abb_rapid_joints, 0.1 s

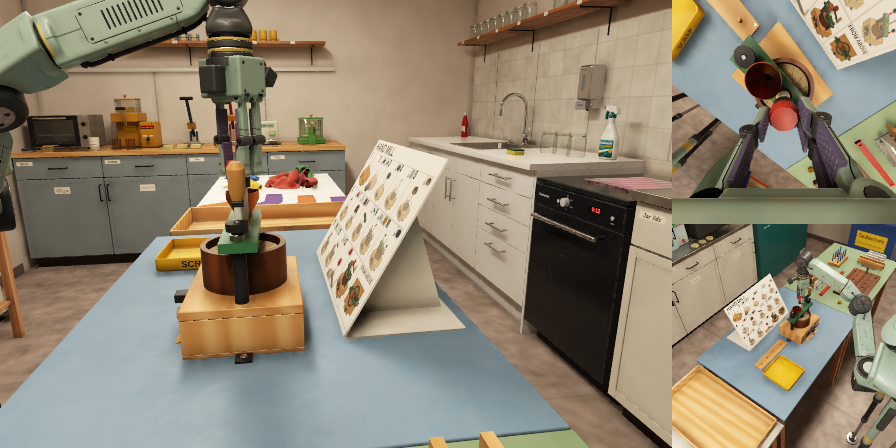R joints 68 124 -86 59 -62 110 -42, 702 -307 259, 0 0 -100, 63 -77 0, 35. Torso joints 595. Base. Camera 661 -1011 337, 25 94 -25, 96 -27 -1
MoveAbsJ [67.9,123.9,-85.7,59.1,-61.7,109.9,-41.8], vmax, fine, tool0;
g_MoveTo 35.3;
Set_torso [595.3];
Set_base [0.0,0.0,0.0];

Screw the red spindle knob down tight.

MoveAbsJ [68.0,122.9,-84.1,59.4,-63.1,110.5,-10.8], vmax, fine, tool0;
g_MoveTo 29.6;
Set_torso [597.1];
Set_base [0.2,0.0,0.0];
